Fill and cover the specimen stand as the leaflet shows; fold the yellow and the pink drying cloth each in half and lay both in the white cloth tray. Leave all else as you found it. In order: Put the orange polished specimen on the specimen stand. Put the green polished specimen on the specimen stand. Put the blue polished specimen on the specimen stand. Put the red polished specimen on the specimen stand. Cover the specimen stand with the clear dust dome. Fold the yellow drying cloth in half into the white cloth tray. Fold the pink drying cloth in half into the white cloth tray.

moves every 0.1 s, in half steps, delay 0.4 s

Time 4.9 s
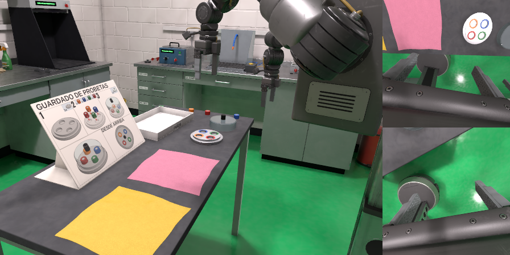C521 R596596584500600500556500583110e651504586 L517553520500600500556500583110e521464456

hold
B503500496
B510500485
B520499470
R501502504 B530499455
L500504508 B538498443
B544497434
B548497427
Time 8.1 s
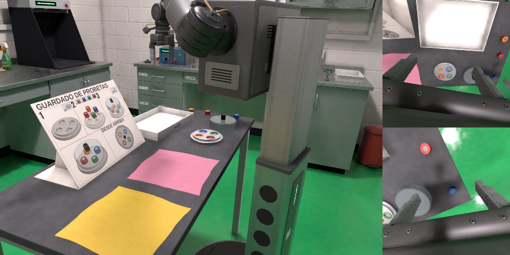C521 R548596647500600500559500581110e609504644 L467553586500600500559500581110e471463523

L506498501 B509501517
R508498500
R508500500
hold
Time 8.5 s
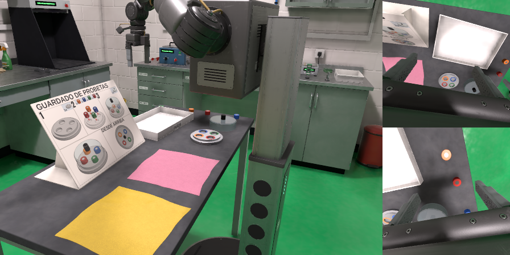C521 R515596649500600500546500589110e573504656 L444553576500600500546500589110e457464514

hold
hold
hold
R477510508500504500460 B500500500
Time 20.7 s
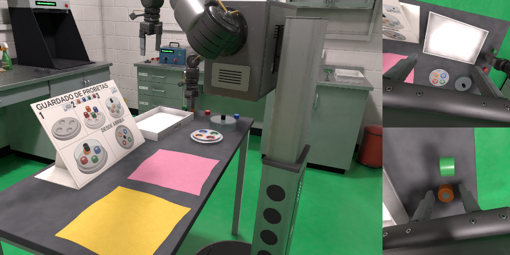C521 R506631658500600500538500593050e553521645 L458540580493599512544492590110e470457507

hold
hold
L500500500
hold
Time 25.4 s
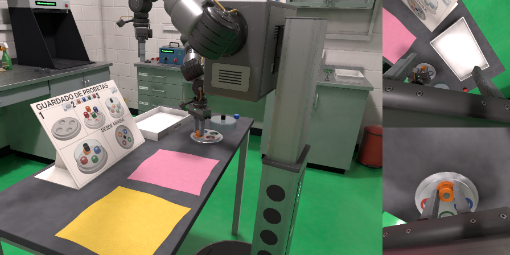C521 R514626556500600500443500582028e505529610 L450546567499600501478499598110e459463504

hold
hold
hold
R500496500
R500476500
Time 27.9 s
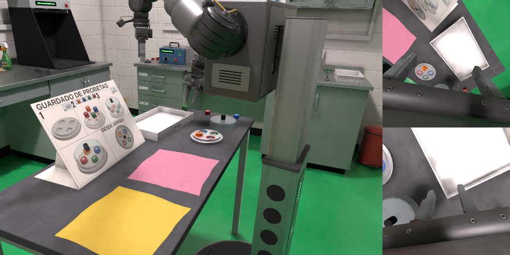C521 R503608625475593472426500567044e574512650 L450546567499600501478499598110e459463504

R486492596486490511500
R487494582491494506500
R490494563496498503500
R494496534
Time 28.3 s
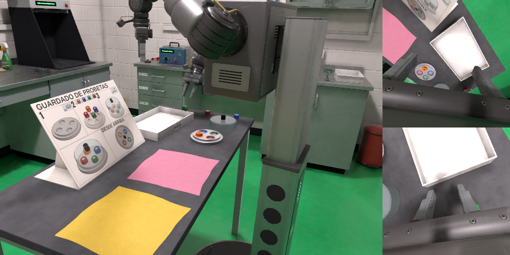C521 R499607647468585457420500560044e571514649 L450546567499600501478499598110e459463504

hold
hold
R500500500500500500500
R500500500
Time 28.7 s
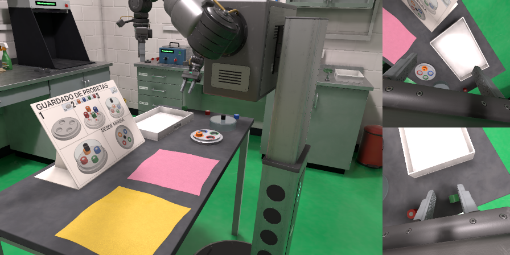C521 R497605662466579449417500555044e556518646 L450546567499600501478499598110e459463504

L498500500
R500504498 L498504500
R500516500e504514501 L500516500e500516500
R500534500e502532502 L502534500e500534500
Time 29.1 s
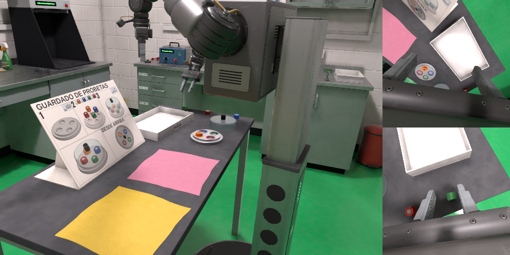C521 R497605665466579450417500556044e554519646 L450546567499600501478499598110e459463504

R500550500e502548500 L500550498e498548500
R498558500e498554498 L500556500e496552501
R500554500e498552498 L498552500e498550500
R500546498e500546500 L500546500e500546500
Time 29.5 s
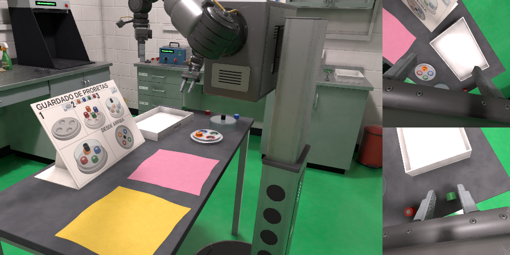C521 R497606665466579449417500555044e554520646 L450547567499600501478499598110e459464504

R502532500e504536501 L500534498e504538499
R502518500e505522503 L502518498e504524497
R500504500
hold
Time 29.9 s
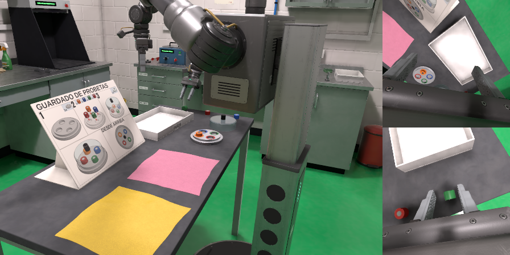C521 R497616665466579449417500555044e553530646 L450556567499600501478499598110e459474504

hold
hold
hold
R500502502500496500500
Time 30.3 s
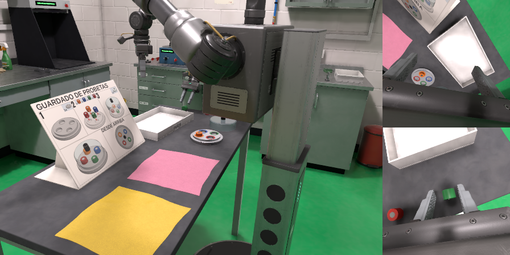C521 R497621665466579449417500555044e554535646 L450562567499600501478499598110e459479504

R500506502500494500500
R500522502
R500540500
R500550500
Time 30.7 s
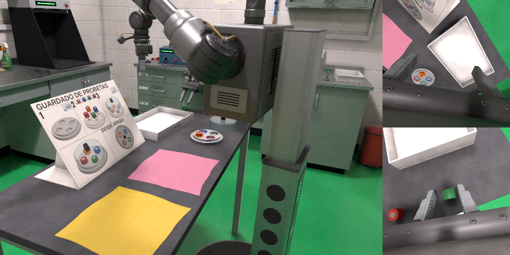C521 R497621665466579449417500555044e554534646 L450562567499600501478499598110e459479504

R500546500
R500528500
R500512498
hold
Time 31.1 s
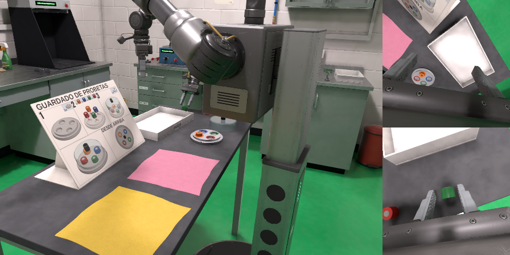C521 R497626665468579448415500553044e551538645 L450562567499600501478499598110e459479504

R500500500500500500475
R500498500
hold
hold
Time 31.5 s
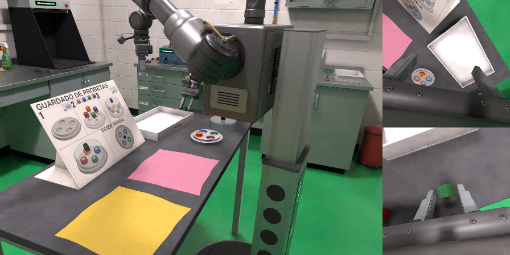C521 R497631665468579448415500553044e549544643 L450562567499600501478499598110e459479504

hold
hold
hold
R500494500
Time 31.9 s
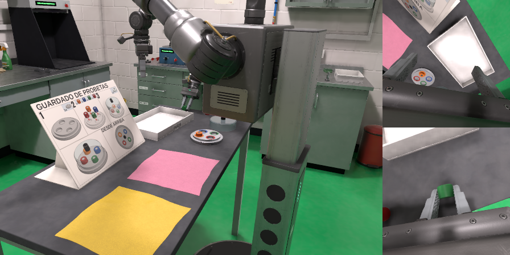C521 R497631665468579448415500553029e549544643 L450562567499600501478499598110e459479504

R500490500
R500486500
R500486500502498500500
R500484500504494499500
R500482500506490497500
R500482498513478493500
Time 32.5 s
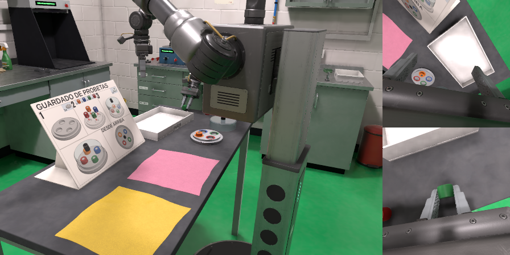C521 R497630665468579448415500553029e549543643 L450562567499600501478499598110e459479504

R500482500520464490500
R502482500526454489500e444462482
R502482500529452490500e449466479
R502482500531450492500e458464483
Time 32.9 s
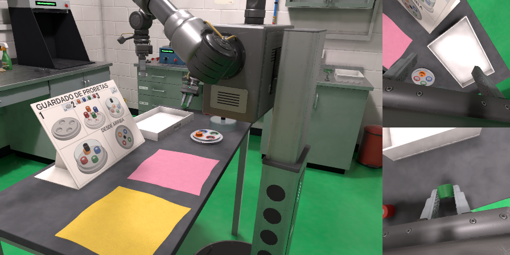C521 R497627665471581449413500549029e549540644 L450562567499600501478499598110e459479504

R502482502533448494500e473460487
R502482502536444497500e493458497
R500482500535442502500e513462506
R502482500536442505500e536468516
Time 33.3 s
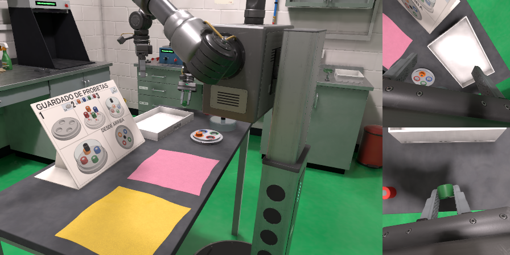C521 R497624665490591459402499521029e540533641 L450562567499600501478499598110e459479504

R500482500536440507500e553474522 Le500500500
R500482502537440511500e571482529
R500484502536440516500
R497476505533440522500
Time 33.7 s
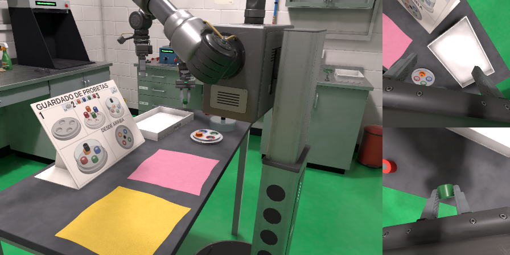C521 R497621666502598481401499483029e538525640 L450562567499600501478499598110e459479504

R498482498529440525500e588490522
R497488496528440527500e600510522
R495492497524438532500e599518518
R496502499520440533500
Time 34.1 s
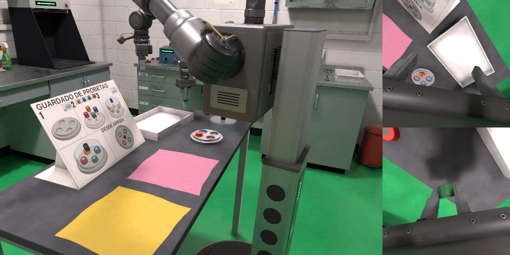C521 R497617666496600505417500445029e550521645 L450562567499600501478499598110e459479504

R496512499517440535500
R498516498513442536500
R500518498511442537500
R500516498505444536500
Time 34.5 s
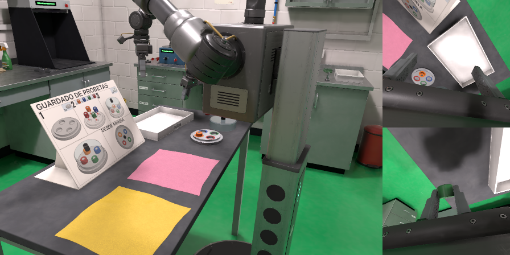C521 R496615666472595517447500415029e568521649 L450562567499600501478499598110e459479504

R500518498503446536500
R498518498498448535500
R498518498496450533500
R500516500493452530500
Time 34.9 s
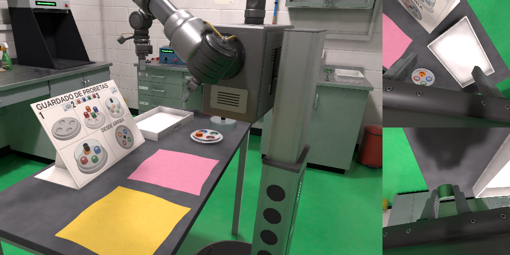C521 R496617665449585511479500402029e585527650 L450562567499600501478499598110e459479504

R502516498495458525500
R502514498495470519500
R500512498498484511500
R500510500499494504500
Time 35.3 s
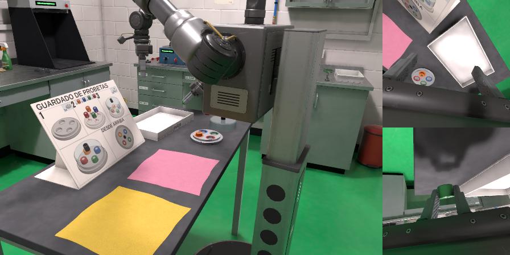C521 R495621665431571489515499401029e590533649 L450562567499600501478499598110e459479504

R500510498
R500516498
R500526500
R500532500
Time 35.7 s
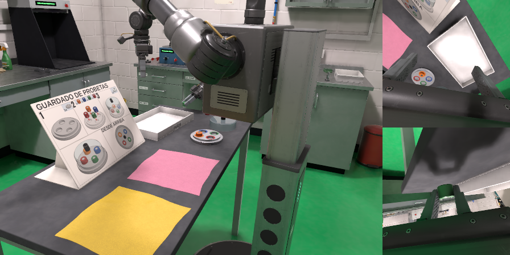C521 R495624665426561471536500407029e586539649 L450562567499600501478499598110e459479504

R500530500
R502518498
hold
R500500500
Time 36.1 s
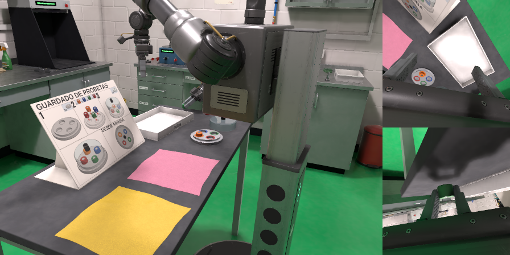C521 R495628665426560471537500407029e585542649 L450562567499600501478499598110e459479504

hold
hold
R500500500500500500515
hold
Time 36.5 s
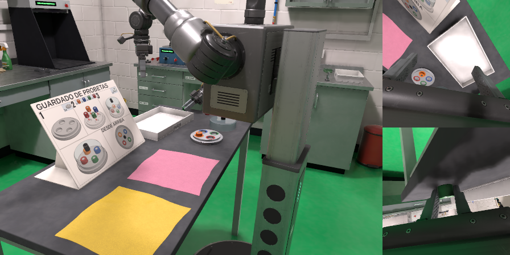C521 R495631665426560471536500407029e583545648 L450562567499600501478499598110e459479504

hold
hold
R498496498
R498492498501500496500
R498488498
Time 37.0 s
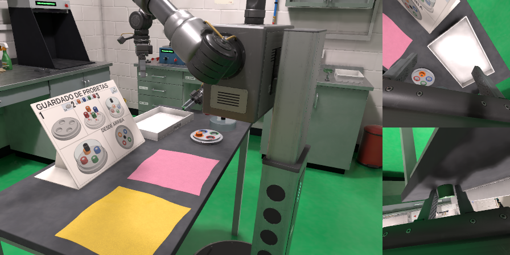C521 R495631665426561471536500407035e583545648 L450562567499600501478499598110e459479504

R496486499502500498500
R496486499504500491500
R496486499508500478500
R498486500514502465507e479450506
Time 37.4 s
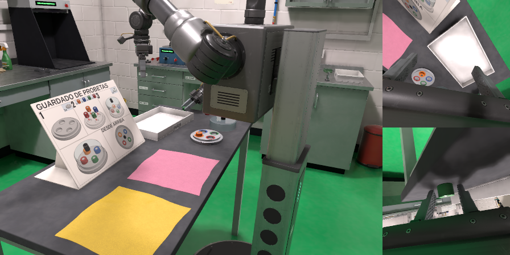C521 R495630665427562471536500407044e583544648 L450562567499600501478499598110e459479504

R500486498516502456500e468450504
R502484500519502450500e454456503
R504484501518502446500e433460501
R506486501520502445500e419458493
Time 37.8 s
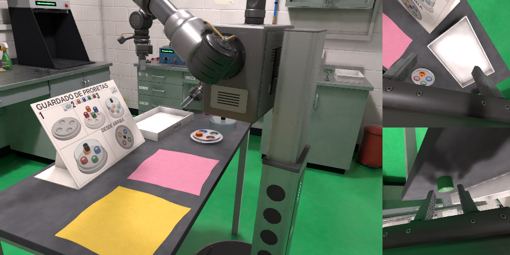C521 R494628665433569474536500407044e582539649 L450562567499600501478499598110e459479504

R506486501519502448500
R505486503519502448500e397470485
R507486503517504450500e396480477
R506488499515502459500
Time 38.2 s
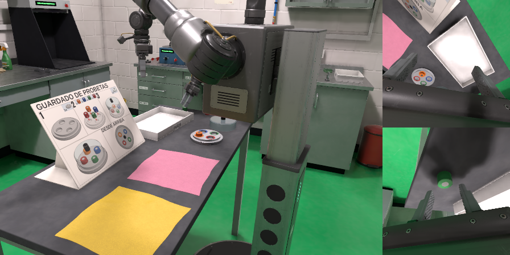C521 R495625665459590484534500406051e574531650 L450562567499600501478499598110e459479504

R502488500509502472500
R500492500505500485500
hold
R502498500502500498500
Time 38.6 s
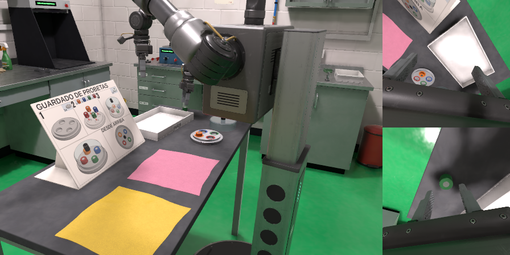C521 R496622665490599496532500405051e556525647 L450562567499600501478499598110e460479504

hold
hold
R502522500
R504544499
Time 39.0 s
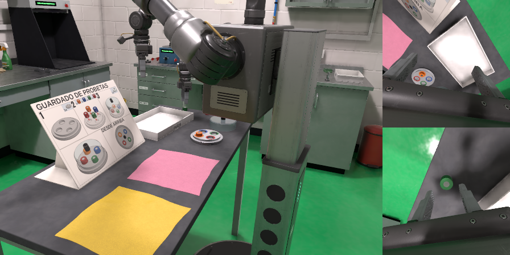C521 R497621665500600500532500405051e547523644 L450562567499600501478499598110e460479504

R506554499
R502544500
R500526500
hold
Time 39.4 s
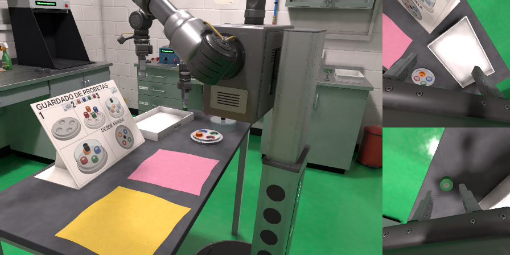C521 R497623665500600500532500405051e547523644 L450562567499600501478499598110e459479504

hold
R502500498500500500467
R502500500
hold
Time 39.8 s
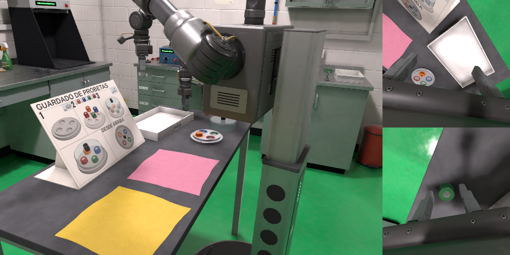C521 R497631666500600500532500405051e546529643 L450562567499600501478499598110e459479504

hold
hold
hold
hold
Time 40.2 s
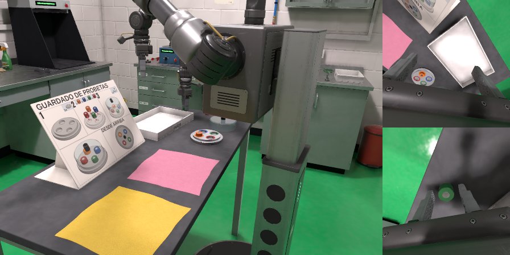C521 R497631665500600500532500405041e546529644 L450562567499600501478499598110e459479504

hold
R500474500
R499446496
R502420479
R508416456
R515434430
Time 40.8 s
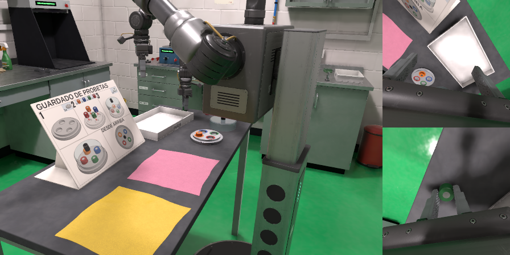C521 R497631665500600500532500405029e546529644 L450562567499600501478499598110e460479504

R518460411
R517484417
R512492435
R507498462
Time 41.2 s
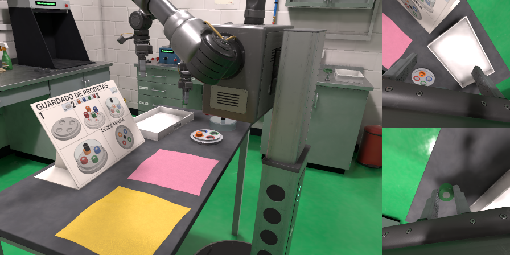C521 R498618662500600500532500405029e551521645 L450562567499600501478499598110e459479504

hold
hold
hold
hold
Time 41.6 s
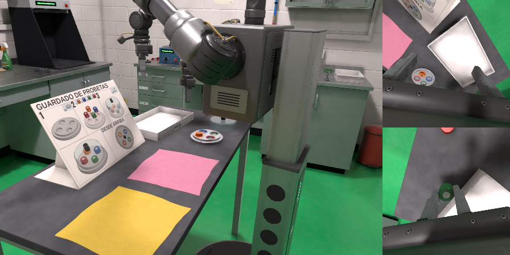C521 R501612648500600501532501405029e556517646 L450562567499600501478499598110e460479504

B492500500
B477500500
B461500500
B450500500
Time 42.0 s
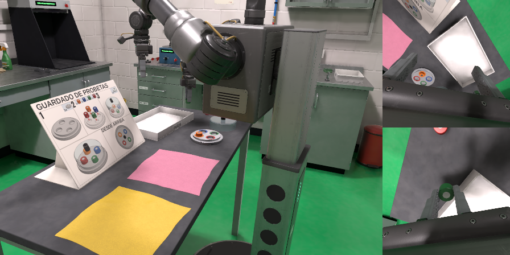C521 R502612645500600500532500405029e557517646 L450562567499600501478499598110e459479504

B444500499
B443500499
B448500500
B458500500
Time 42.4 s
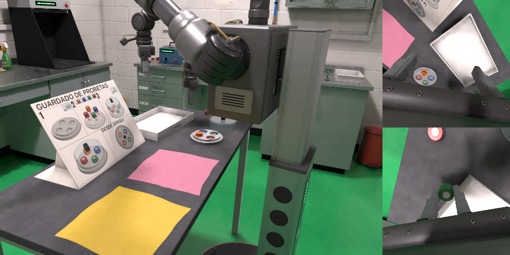C521 R507613641501600499532499405029e563517642 L455563563500600500478500598110e467479499

R493504503 B474500500
hold
hold
hold
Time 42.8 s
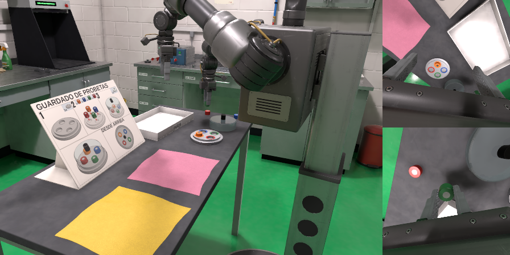C521 R529612628500600500532500405029e583517631 L478561550499600501478499598110e486479488

hold
hold
hold
hold
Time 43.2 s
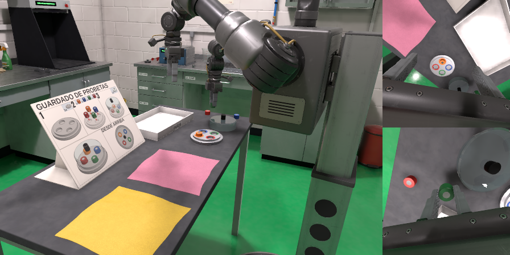C521 R535612625500600500532500405029e589517627 L483562547499600501478499598110e492479484

hold
R499502474
R499500441
R499500407
